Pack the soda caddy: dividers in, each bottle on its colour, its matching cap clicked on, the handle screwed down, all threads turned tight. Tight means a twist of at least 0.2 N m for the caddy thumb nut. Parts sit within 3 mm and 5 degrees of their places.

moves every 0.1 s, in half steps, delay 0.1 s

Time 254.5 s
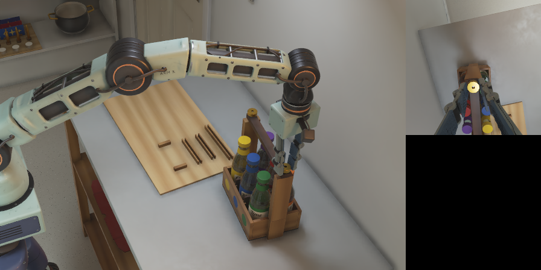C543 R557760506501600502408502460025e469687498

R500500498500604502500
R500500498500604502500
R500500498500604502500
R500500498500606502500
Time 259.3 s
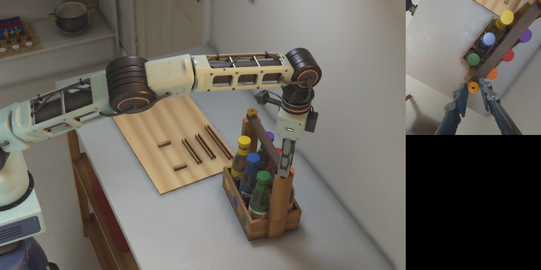C543 R557760505501600501537498593026e470689485

R500500500500602502500e501502506
R500500500500604500500
R500500500500606500500
R500500498500606502500
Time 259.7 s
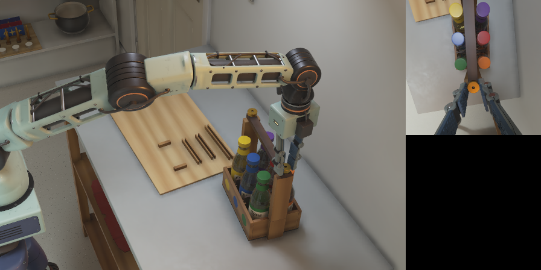C543 R557760505501600502591498542025e470689487

R500500498500606502500
R500500498500604502500
R500500498500606502500
R500500498502606502500
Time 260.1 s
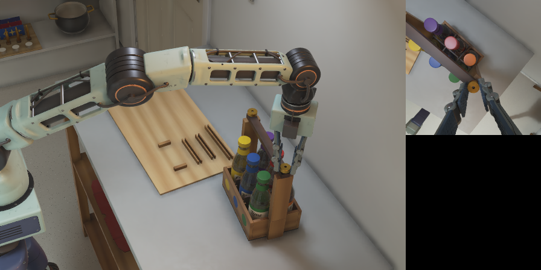C543 R557761505501600501593499464025e470688490

R498500498502604502500
R498500498502606502500
R498500498502606504500
R498500498502606504500
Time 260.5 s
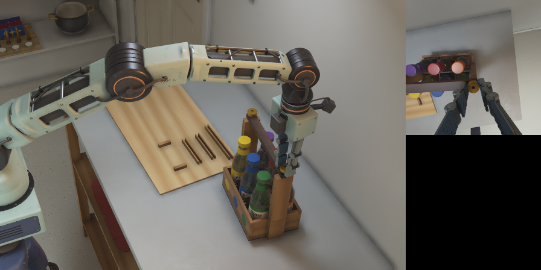C543 R557761505502600501540501408025e469687492

R498500500502604502500
R498500500500606502500
R498500500500604502500
R498500500502606502500
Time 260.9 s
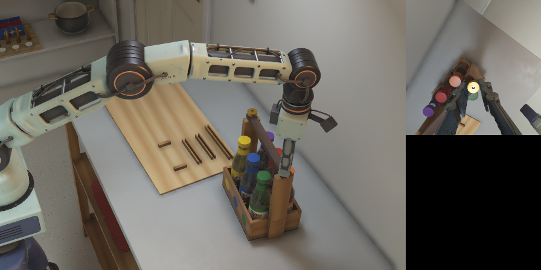C543 R557761505501600501463502407025e469687495

R498500500500604502500
R498500500500604502500
R498500500500606502500
R498500500500606502500
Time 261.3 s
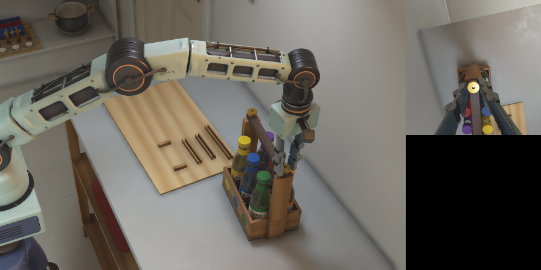C543 R557761505501600502408502460025e469687498

R500500500500606502500
R500500500500606502500
R500500500500606502500
R500500500502606502500
